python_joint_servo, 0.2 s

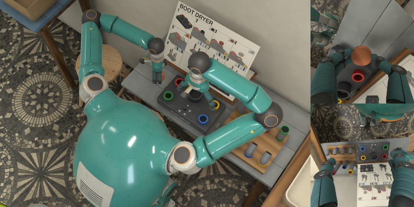R joints 130 61 -41 120 137 -115 16, 277 -125 409, 0 0 -100, 0 100 0, 126, tips 0 -75 146, 12 74 147, -12 74 147. L joints 103 72 -78 128 -88 81 110, 395 169 101, -2 -1 -100, 85 52 -2, 40, tips 0 28 145, 12 -29 146, -12 -29 146. Torso joints 406. Base. Camera -291 -485 1701, 31 32 -89, 63 -77 -6
right.servo_j([2.274, 1.069, -0.710, 2.086, 2.395, -2.002, 0.277])
right.gripper.move(0.126)
right.move_thumb(0.000, -0.075, 0.146)
right.move_index(0.012, 0.074, 0.147)
right.move_middle(-0.012, 0.074, 0.147)
left.servo_j([1.797, 1.258, -1.354, 2.232, -1.529, 1.409, 1.922])
left.gripper.move(0.040)
left.move_thumb(0.000, 0.028, 0.145)
left.move_index(0.012, -0.029, 0.146)
left.move_middle(-0.012, -0.029, 0.146)
torso.move(0.406)
base.move(0.000, 0.000, 0.000)

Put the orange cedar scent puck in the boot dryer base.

right.servo_j([2.285, 1.068, -0.708, 2.080, 2.400, -2.006, 0.280])
left.servo_j([1.891, 1.115, -1.359, 2.198, -1.486, 1.437, 2.044])
left.gripper.move(0.025)
left.move_thumb(0.000, 0.001, 0.134)
left.move_index(0.012, -0.006, 0.139)
left.move_middle(-0.012, -0.007, 0.139)
torso.move(0.404)
